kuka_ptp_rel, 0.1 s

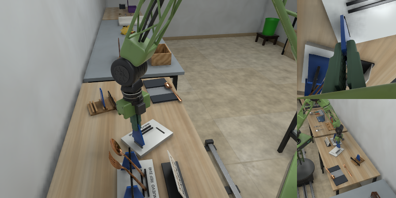R joints -19 30 122 4 31 22, 646 211 90, -8 1 -100, -10 -99 0, 5. Torso joints 565. Base. Camera 247 581 582, 56 -62 -55, -74 -67 -1

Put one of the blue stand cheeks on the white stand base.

PTP_REL {A1 -0.03, A2 0.19, A3 0.08, A4 0.03, A5 -0.29, A6 0.00}
GRIP(0.0)
